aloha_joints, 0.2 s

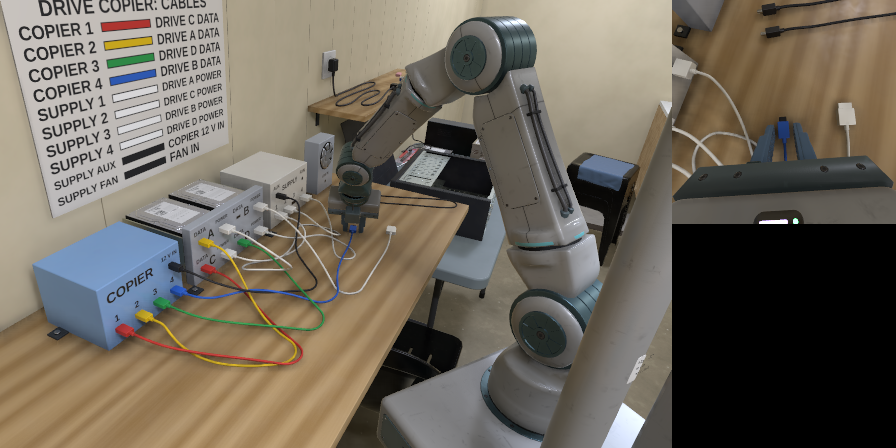R joints -12 26 -2 114 -46 27 85, 594 21 15, 39 -28 -88, -58 -81 0, 26. Torso joints 580. Base. Camera -248 565 548, 76 -45 -47, -48 -88 6
[-0.205, 0.454, -0.028, 1.988, -0.811, 0.476, 1.491, 0.23, 0.580, 0.000, 0.000, 0.000]

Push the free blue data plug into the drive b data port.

[-0.194, 0.456, -0.016, 1.983, -0.794, 0.484, 1.471, 0.00, 0.580, 0.000, 0.000, 0.000]
